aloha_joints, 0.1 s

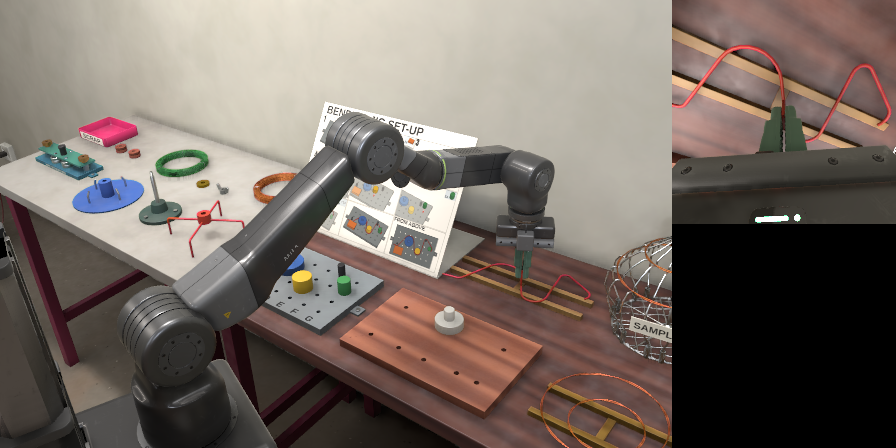R joints -8 71 34 0 75 -43, 790 31 47, 0 0 -100, 77 -64 0, 3. Torso joints 447. Base. Camera -47 -874 881, 37 78 -50, 88 -46 -8
[-0.132, 1.243, 0.588, 0.001, 1.311, -0.749, 0.03, 0.447, 0.000, 0.000, 0.000]

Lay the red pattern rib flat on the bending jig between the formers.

[-0.132, 1.242, 0.587, 0.001, 1.311, -0.749, 0.00, 0.447, 0.000, 0.000, 0.000]
